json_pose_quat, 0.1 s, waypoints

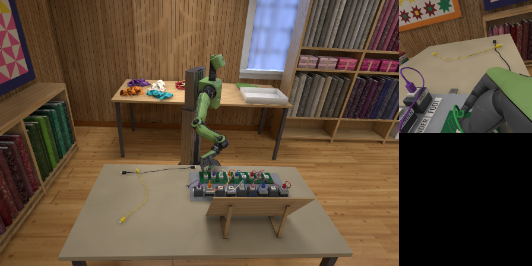R 369 -803 898, 32 -65 -70, -90 -44 0, 2, tips 15 35 124, 16 58 126, 6 45 62, -10 43 56. Base. Camera 789 -1918 1801, -35 81 -47, 90 42 6
{"arm": {"position": [0.369, -0.803, 0.898], "rotation": [0.206, 0.780, -0.489, 0.332], "gripper": 0.002, "thumb": [0.015, 0.035, 0.124], "index": [0.016, 0.058, 0.126], "middle": [0.006, 0.045, 0.062], "ring": [-0.010, 0.043, 0.056]}, "base": [0.000, 0.000, 0.000]}

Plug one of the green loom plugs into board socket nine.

{"arm": {"position": [0.371, -0.799, 0.894], "rotation": [0.209, 0.780, -0.488, 0.331], "gripper": 0.001, "thumb": [0.017, 0.053, 0.118], "index": [0.019, 0.040, 0.118]}}
